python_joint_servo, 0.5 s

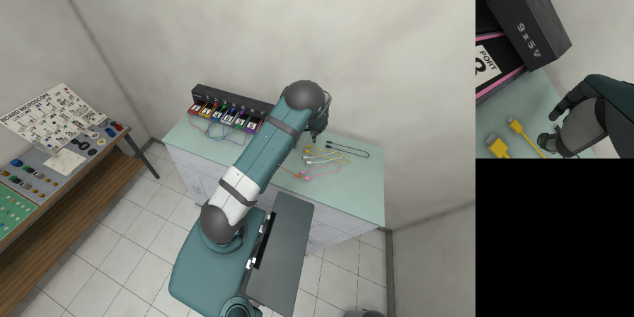R joints 108 49 90 1 -27, -147 -631 77, -29 -2 -96, 6 -100 0, 12, tips 15 28 124, 15 66 125, 7 43 74. Torso joints 863. Base. Head -66 55. Camera -31 107 784, 23 -52 -82, -91 -41 0
arm.servo_j([1.885, 0.851, 1.572, 0.013, -0.471])
arm.gripper.move(0.012)
arm.move_thumb(0.015, 0.028, 0.124)
arm.move_index(0.015, 0.066, 0.125)
arm.move_middle(0.007, 0.043, 0.074)
torso.move(0.863)
base.move(0.000, 0.000, 0.000)
head.move(-1.151, 0.959)

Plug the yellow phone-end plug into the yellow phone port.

arm.servo_j([1.886, 0.859, 1.575, -0.003, -0.482])
arm.gripper.move(0.011)
arm.move_index(0.015, 0.066, 0.126)
